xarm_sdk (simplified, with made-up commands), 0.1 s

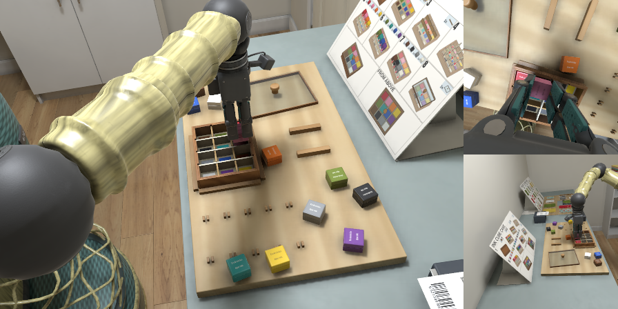R 661 -206 94, 0 0 -100, -18 -98 0, 32. Camera 499 -866 691, 15 69 -71, 95 -30 -10
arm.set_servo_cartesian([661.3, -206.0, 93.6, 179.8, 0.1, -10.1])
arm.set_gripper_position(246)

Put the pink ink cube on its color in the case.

arm.set_servo_cartesian([662.0, -205.5, 89.3, 180.5, 0.4, -10.1])
arm.set_gripper_position(3)
